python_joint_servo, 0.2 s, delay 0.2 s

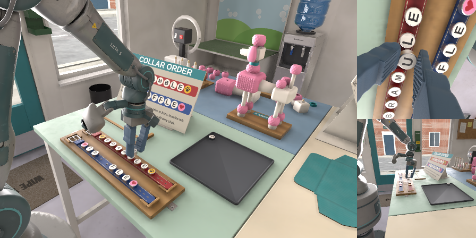R joints -8 14 122 1 53 -82, 417 62 888, -16 -1 -99, -99 2 16, 22. Torso joints 67. Base. Camera 44 -446 1370, 66 56 -50, 66 -75 4
arm.servo_j([-0.147, 0.252, 2.121, 0.021, 0.921, -1.423])
arm.gripper.move(0.022)
torso.move(0.067)
base.move(0.000, 0.000, 0.000)

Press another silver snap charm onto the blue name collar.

arm.servo_j([-0.376, 0.179, 2.242, 0.077, 0.876, -1.247])
arm.gripper.move(0.013)
